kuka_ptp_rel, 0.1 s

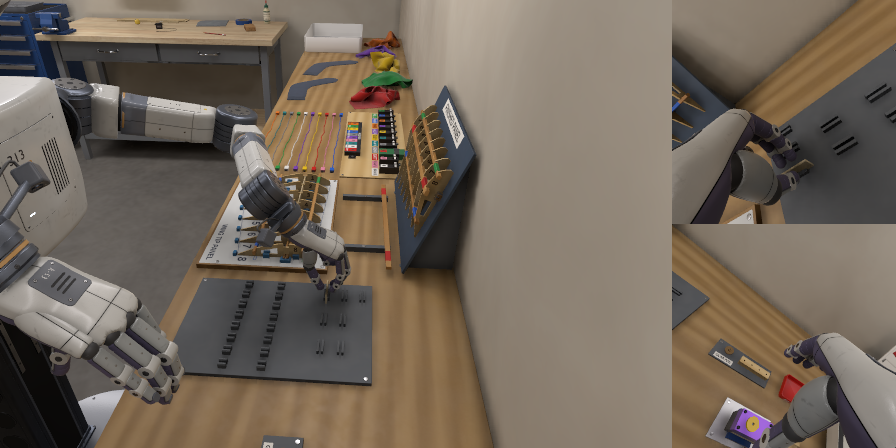R joints 79 88 -50 120 -96 84 -148, 450 -396 263, 0 -1 -100, 100 0 0, 96, tips 15 -12 123, 21 106 124, 4 106 125, -13 107 122, -28 104 102. L joints 75 22 -86 93 38 -77 75, 625 29 33, 5 0 -100, -100 -1 -5, 10, tips 15 -35 124, 24 -59 125, 6 -59 125, -10 -41 66, -21 -40 59. Torso joints 667. Base. Camera 691 -707 646, -6 84 -54, 100 7 1

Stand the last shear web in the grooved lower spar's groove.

L: PTP_REL {A1 -0.21, A2 -0.06, A3 -0.09, A4 -0.19, A5 -0.22, A6 0.21, A7 0.04}
